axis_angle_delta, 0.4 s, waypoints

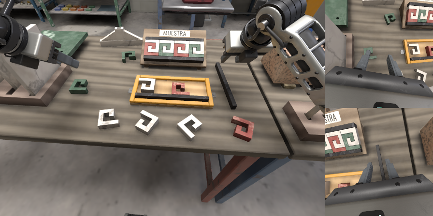R 581 -182 96, 57 5 -82, 8 -100 0, 37. L 471 297 134, 60 -16 -79, -26 -97 0, 48. Base. Camera 117 6 379, 64 5 -76, 7 -100 0

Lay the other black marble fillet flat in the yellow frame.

right position: -0.3 0.0 -1.0; rotation: -0.49 -0.33 0.81 0.2; gripper: 3.6
left position: 0.0 0.0 0.1; rotation: -0.05 0.99 0.14 0.4
